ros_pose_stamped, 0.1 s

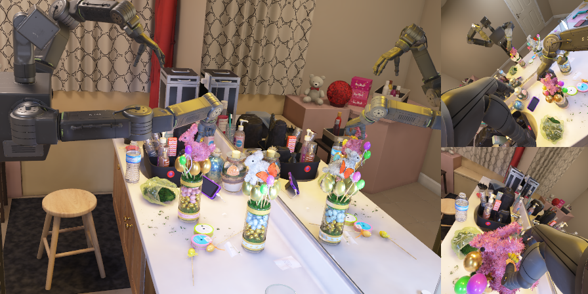R 654 14 343, -17 9 -98, 47 88 -1, 18, tips 14 18 91, 14 60 92, 6 36 61, -8 34 55, -18 33 49. L 469 131 599, 0 0 -100, -100 0 0, 81, tips 13 10 103, 18 -89 104, 3 -90 105, -11 -90 102, -24 -88 86. Camera 157 -1580 978, 32 87 -36, 95 -30 10
right_pose: {position: {x: 0.6540, y: 0.0136, z: 0.3428}, orientation: {x: -0.244, y: -0.965, z: -0.020, w: 0.095}}
right_gripper: {position: 0.0178}
right_thumb: {thumb_x: 0.0138, thumb_y: 0.0179, thumb_z: 0.0908}
right_index: {index_x: 0.0139, index_y: 0.0600, index_z: 0.0915}
right_middle: {middle_x: 0.0055, middle_y: 0.0364, middle_z: 0.0612}
right_ring: {ring_x: -0.0084, ring_y: 0.0343, ring_z: 0.0547}
right_little: {little_x: -0.0182, little_y: 0.0333, little_z: 0.0491}
left_pose: {position: {x: 0.4694, y: 0.1307, z: 0.5990}, orientation: {x: 0.707, y: -0.707, z: -0.001, w: 0.001}}
left_gripper: {position: 0.0806}
left_thumb: {thumb_x: 0.0126, thumb_y: 0.0103, thumb_z: 0.1033}
left_index: {index_x: 0.0177, index_y: -0.0890, index_z: 0.1043}
left_middle: {middle_x: 0.0033, middle_y: -0.0895, middle_z: 0.1053}
left_ring: {ring_x: -0.0105, ring_y: -0.0901, ring_z: 0.1021}
left_little: {little_x: -0.0237, little_y: -0.0879, little_z: 0.0858}

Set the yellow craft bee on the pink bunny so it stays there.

right_pose: {position: {x: 0.6540, y: 0.0138, z: 0.3420}, orientation: {x: -0.244, y: -0.965, z: -0.020, w: 0.095}}
right_gripper: {position: 0.0168}
right_thumb: {thumb_x: 0.0140, thumb_y: 0.0179, thumb_z: 0.0904}
right_middle: {middle_x: 0.0055, middle_y: 0.0365, middle_z: 0.0606}
right_ring: {ring_x: -0.0085, ring_y: 0.0343, ring_z: 0.0549}
right_little: {little_x: -0.0177, little_y: 0.0334, little_z: 0.0483}
left_pose: {position: {x: 0.4696, y: 0.1305, z: 0.5989}, orientation: {x: 0.707, y: -0.707, z: -0.001, w: 0.001}}
